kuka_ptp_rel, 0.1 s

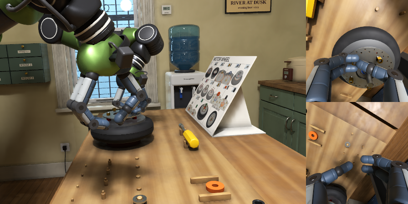R joints 33 -3 107 35 -86 119, 445 -382 169, 0 0 -100, -85 -52 0, 16, tips 0 -17 130, 12 16 131, -12 16 131. L joints -25 22 65 31 -113 54, 480 -26 105, 0 1 -100, -92 -39 0, 0, tips 0 6 127, 12 -5 129, -12 -5 128. Torso joints 837. Base. Camera 486 -800 284, 7 98 -18, 100 -8 -4

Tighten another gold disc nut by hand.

R: GRIP(16.5)
